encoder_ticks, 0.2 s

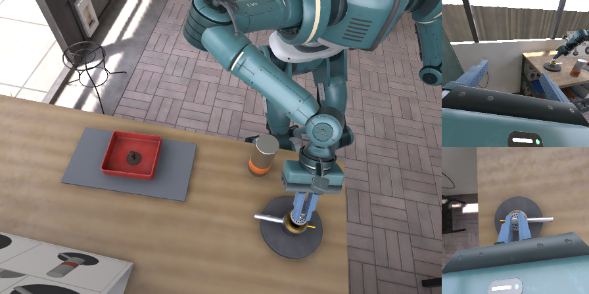R joints -46 116 42 107 -104 62 64, 527 -396 903, 50 -19 -85, -34 -94 1, 12. L joints 24 24 17 140 -109 78 -16, 423 183 1065, 72 -69 -7, -69 -69 -22, 110. Torso joints 268. Base. Camera 636 -658 1504, -46 21 -86, 32 95 6
1523,3365,2526,3263,861,2751,2771,12,2324,2326,2237,3639,811,2933,1863,110,268,0,0,2048

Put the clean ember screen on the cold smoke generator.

1512,3367,2522,3263,854,2734,2768,0,2324,2326,2238,3639,812,2933,1862,110,268,0,0,2048
